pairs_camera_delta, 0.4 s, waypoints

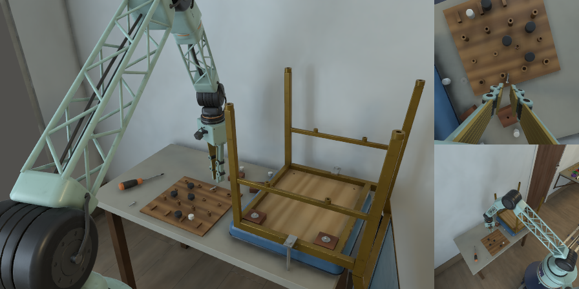R 4 123 1421, 8 89 44, -52 -34 78, 20. Base. Camera 803, -6 -89 -44

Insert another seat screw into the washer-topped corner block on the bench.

position x=+1 y=+30 z=+13 rotation rx=-0.2 ry=-1.6 rz=+0.7 | base forward=+0 left=+0 turn_left=+0.0
